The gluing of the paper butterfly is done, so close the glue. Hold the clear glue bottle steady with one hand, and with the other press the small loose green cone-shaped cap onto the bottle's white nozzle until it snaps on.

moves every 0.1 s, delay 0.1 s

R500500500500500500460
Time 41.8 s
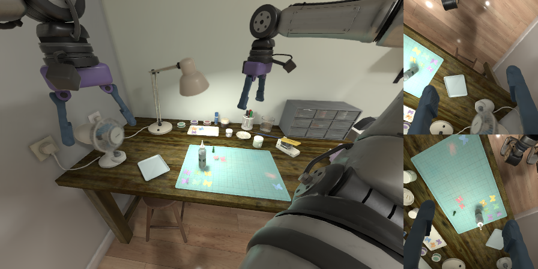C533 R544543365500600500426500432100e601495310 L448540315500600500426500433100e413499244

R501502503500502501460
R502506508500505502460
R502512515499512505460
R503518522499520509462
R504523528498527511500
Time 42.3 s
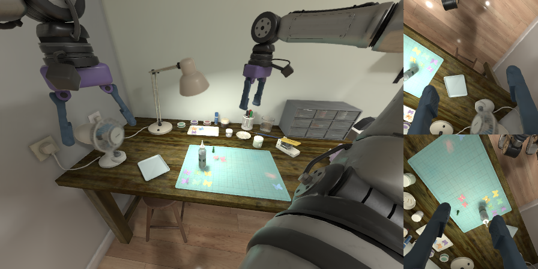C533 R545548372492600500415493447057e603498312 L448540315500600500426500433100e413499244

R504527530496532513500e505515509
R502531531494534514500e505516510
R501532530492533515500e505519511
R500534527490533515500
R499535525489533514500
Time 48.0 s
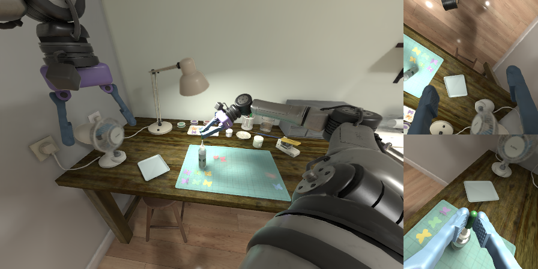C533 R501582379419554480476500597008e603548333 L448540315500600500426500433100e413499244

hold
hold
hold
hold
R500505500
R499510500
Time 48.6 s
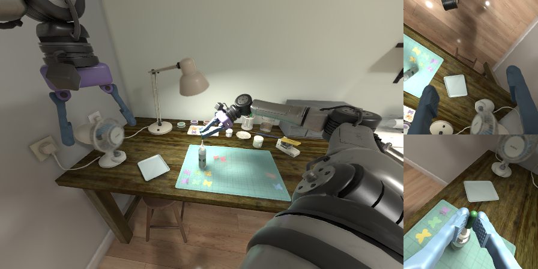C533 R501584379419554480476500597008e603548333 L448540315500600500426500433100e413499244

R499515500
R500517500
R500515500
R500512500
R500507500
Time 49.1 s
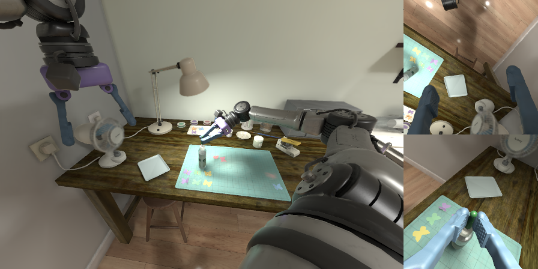C533 R501591379418554480476500597008e602551334 L448540315500600500426500433100e413499244

hold
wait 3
R500499500
R500498500
hold
hold
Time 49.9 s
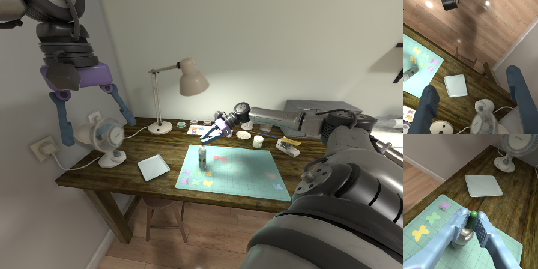C533 R501591379419554480476500597008e602551334 L448540315500600500426500433100e413499244

hold
R500500500500500500540
R500500500500500500540
R500500500500500500540
R500500500500500500540
R500500500500500500520
hold
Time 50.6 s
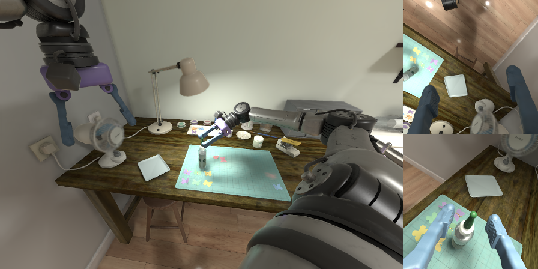C533 R501591379419554480476500597054e602551334 L448540315500600500426500433100e413499244

hold
hold
R500503500500499500500
R499508499500498502500
R498518499498496505500e494514503
R497530499497493507500e488525506
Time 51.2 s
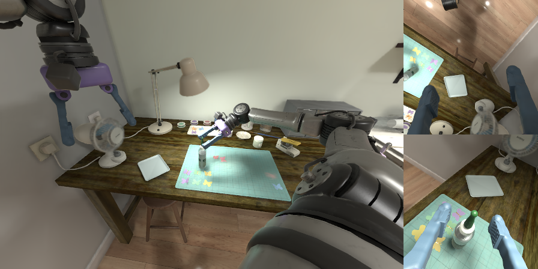C533 R501594379418552478474500596058e601554335 L448540315500600500426500433100e413499244

R496537498497491509500
R495538498496491510500
R496531498497493508500
R497521498498495505500
R499512499499497503500
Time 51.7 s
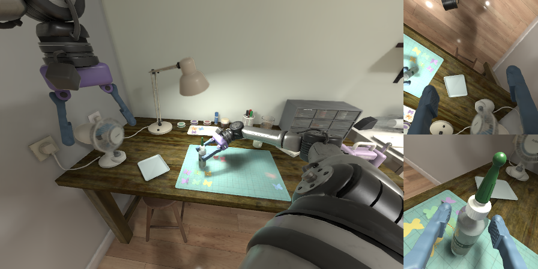C533 R499612378415536462459500591058e591571337 L448540315500600500426500433100e413499244

hold
hold
hold
R500500500500500499468
hold
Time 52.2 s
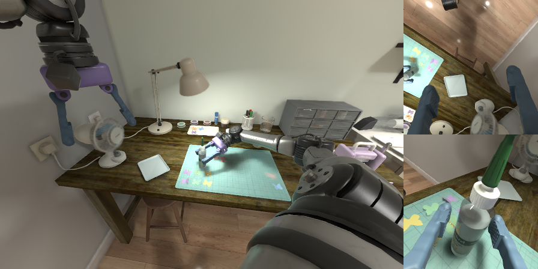C533 R499614378415536461458500591058e590573337 L448540315500600500426500433100e413499244

hold
hold
hold
hold
R500497500
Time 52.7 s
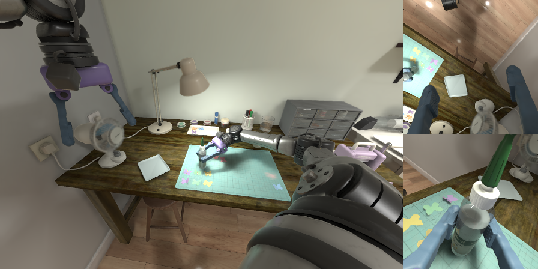C533 R499614378415536461458500591033e590573337 L448540315500600500426500433100e413499244

R500492500500500500504
R499483500
R499474500
R500473500
R501480500
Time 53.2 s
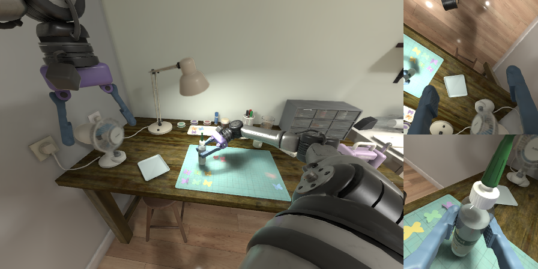C533 R498603378415536461458500591033e593568337 L448540315500600500426500433100e413499244

R500488500
hold
hold
hold
R499499497 L502501502501497499460
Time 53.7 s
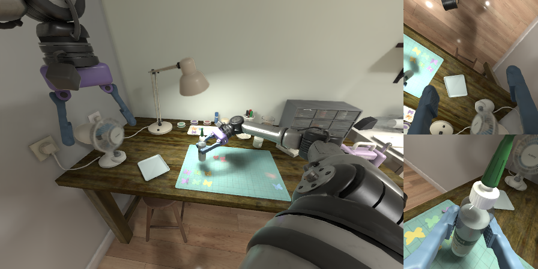C533 R498601378415536461458500591033e593567337 L449540315500600500426500432100e413499244

R496497494500498500500 L504503505502492498460
R492495488500496500500 L507506510503485495460
R487493482500494500500 L510508515504479492460
R483490477500493500500 L513510519505473490465
R479488473500492500500 L515511521505469488500
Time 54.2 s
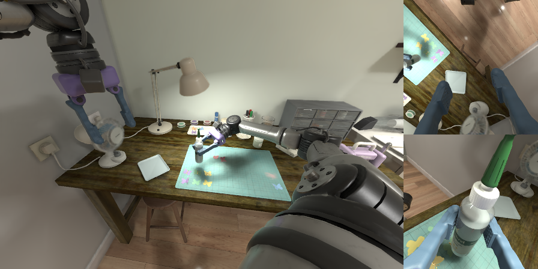C533 R493598370419536454451500587033e592567338 L453544321510599508452512413054e413501245

R477487472500491500500 L516511522504469487500
R477487472500490500500 L516511523503469486500
R477487472500491501500 L516511523502469485500e500505503
R477487473500491501500 L516511522501469483500
R480489478500492500500 L516510521500470482500
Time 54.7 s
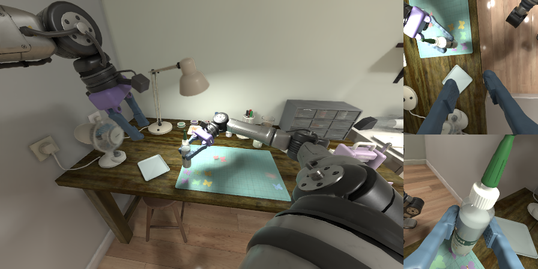C533 R479590353429536439435500576033e585571341 L463550335530592525521519404039e413505248

R483491483500494500500 L515511522499471482500
R489494488499496500500 L515511523498471481500
R494496493 L516512522497473481500
R497498497500499501500 L516515521497482486500
R499499499 L516520519499490492500
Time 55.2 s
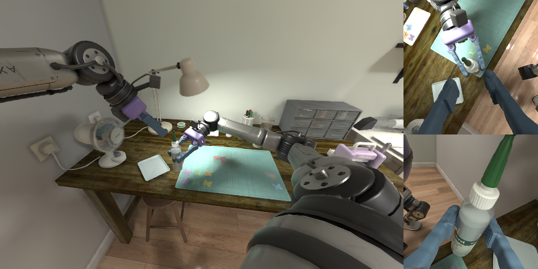C533 R474588349432536435431500572033e580574343 L471557346542583536562502422039e415512253

L514520515500495497500
L511519510
L508516507
L506512506
L504506503
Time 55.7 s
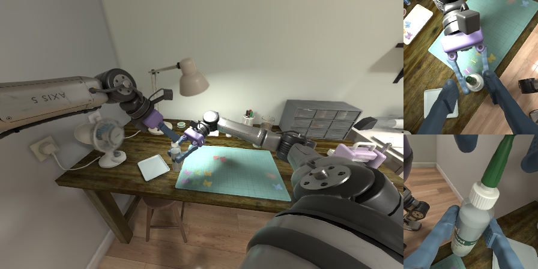C533 R474588349432535435431500572033e580574343 L477566352543582537566500424039e420518258

hold
hold
hold
hold
R500500500500500500490 L500500500500500500462
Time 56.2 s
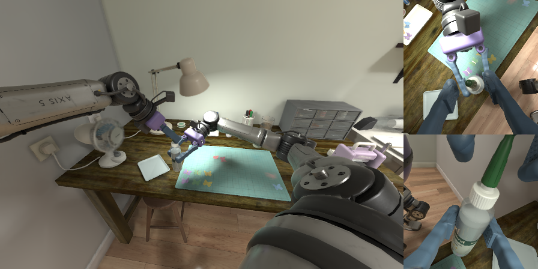C533 R474588349432535435431500572033e580574343 L477567352543582538566500424039e420518258

hold
hold
hold
hold
hold
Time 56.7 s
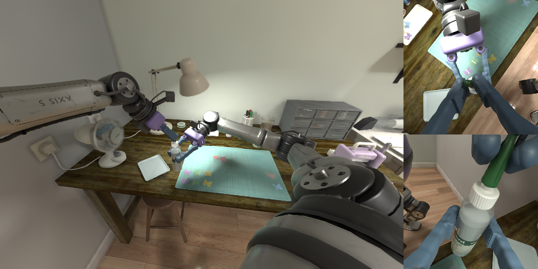C533 R474588349432535435431500572032e580574343 L477567352543582538566500424007e420518258

L500502500
L500506500
L500509500
L500512499
L500515499
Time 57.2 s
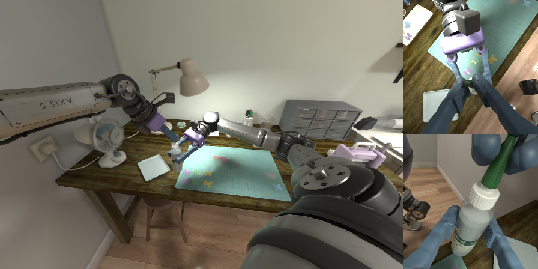C533 R474589349433536435431500572032e580574342 L477568352544581538566500425007e420519258

L500517499
L500518499
L500518499
L500514498
L500508498
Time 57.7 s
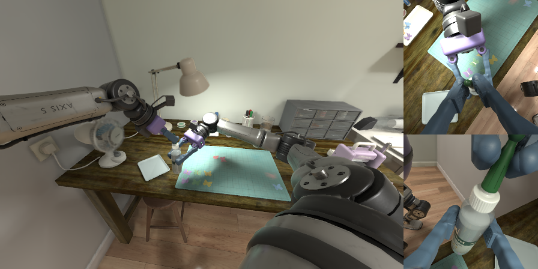C533 R474590348433536435431500572032e579574342 L477569352544581539566501425007e419520258

L500501498e504497501
L500496499e505495500
L500496499e504496500
L500499499499500500500
hold
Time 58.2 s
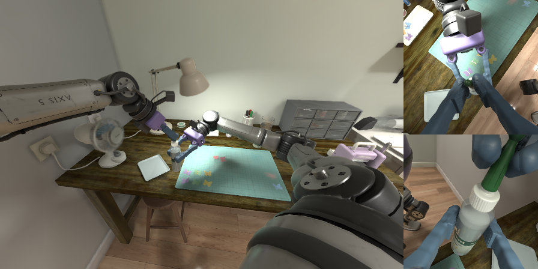C533 R474587349432535435431499572032e579574343 L477566352543582538566500425007e421518258

hold
R501503501499500499505 L500502499499500500538
hold
hold
hold
hold
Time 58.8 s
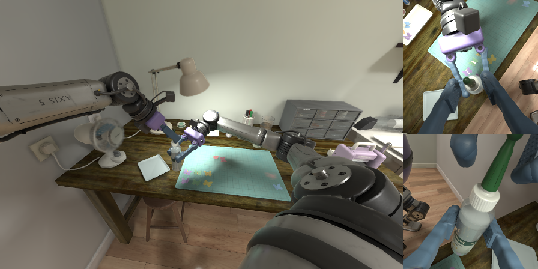C533 R474587349432535435431500572033e579574343 L477567352543582537566500425046e421518258

hold
L499497499
L497494498
L495487495
L492479493
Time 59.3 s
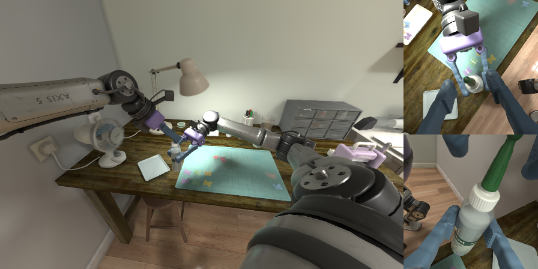C533 R474588349433535435431500572033e579574343 L476564351543582537566500425046e419516257

R503501502501501500500 L489474491
R506502506501502500500 L489473490
R512505513501504499500e511492498 L491476492
R520510521501506499500e516489496 L494485494
R527514528501508499500 L497492497
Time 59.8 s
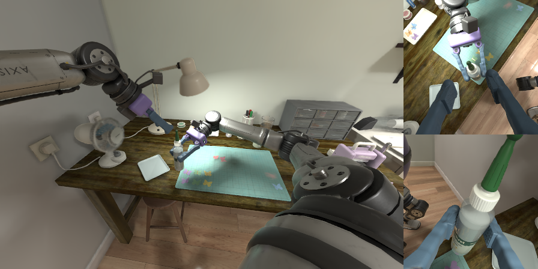C533 R480591355429537440435499576033e584571341 L471551346543582538566500425046e415510252

R530516533501510499500 L499497499
R530516536501510499500
R529517537502510499500
R525522533502510499500
R519530527502510499500
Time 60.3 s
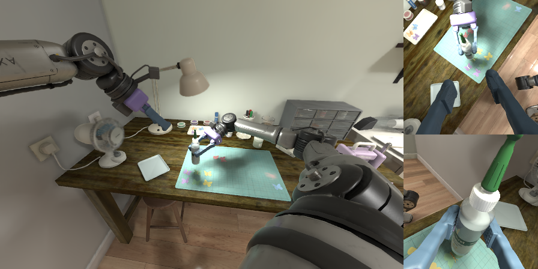C533 R494599372420539454449498586033e592568338 L471551346543582537566500425046e415510252

R512531517501508500500
R505526508
R501518502501502499500
R500511500
R500506499500500500500
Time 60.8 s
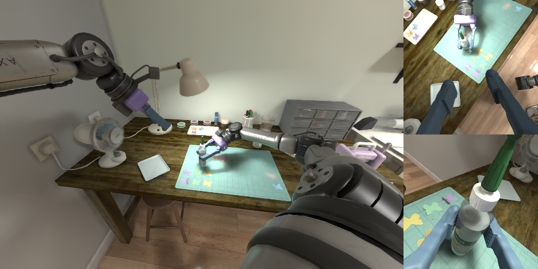C533 R499613378417540463458497591033e591571337 L471551346543582537566500425046e415510252

hold
R500500500
hold
hold
R500500500500500500535
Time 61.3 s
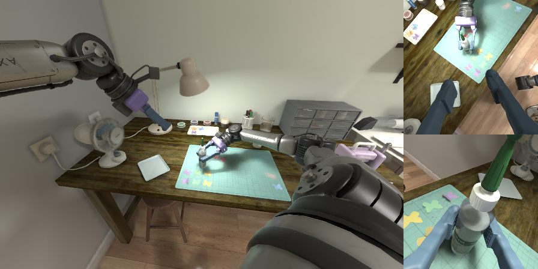C533 R499614378416540462458497591033e591572337 L471551346543582537566500425046e415510252

hold
hold
hold
hold
hold
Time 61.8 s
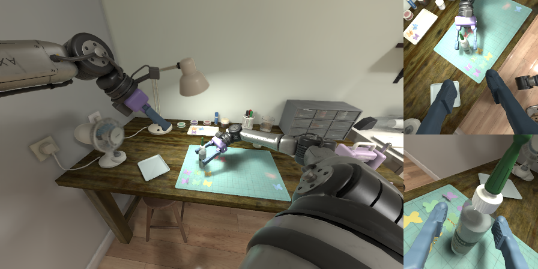C533 R499614378416540462458497591068e591572337 L471551346543582537566500425046e415510252

R503498501
R507495503
R516490508
R526483512
R531478514
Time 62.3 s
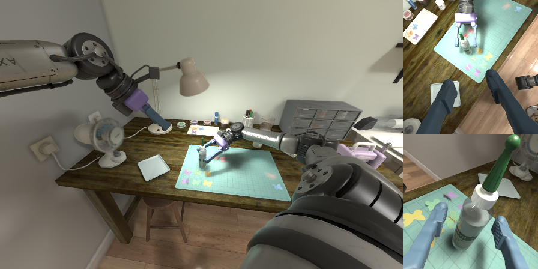C533 R504611381416540462458497591068e594568336 L471551346543582537566500425046e415510252

R533478515
R528481513
R519487509
R509493505
R503497502
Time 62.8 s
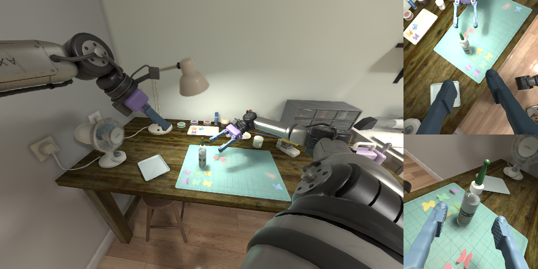C533 R518601387416540462458497591068e596563336 L471551346543582537566500425046e415510252

hold
hold
hold
hold
hold
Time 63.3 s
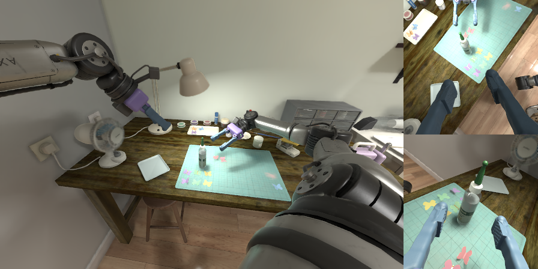C533 R519600387416540462458497591068e596563336 L471551346543582537566500425046e415510252

hold
hold
hold
hold
hold
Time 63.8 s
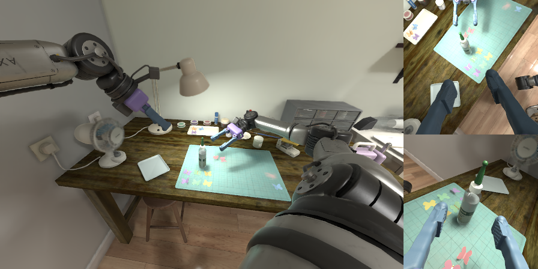C533 R519600387416540462458497591068e596563336 L471551346543582537566500425046e415510252

done
